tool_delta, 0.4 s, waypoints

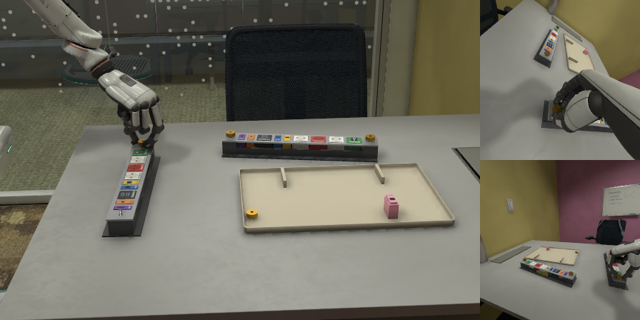R -275 675 1640, 0 100 0, 94 0 -34, 19, tips 22 46 176, 33 87 177, 9 86 177, -14 57 93, -30 56 84. Base. Camera 741, -1 41 91, 100 2 0

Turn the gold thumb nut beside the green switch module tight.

R501501500500501544482t500511497i499493499m500493498r500500493l501501494 B500500500
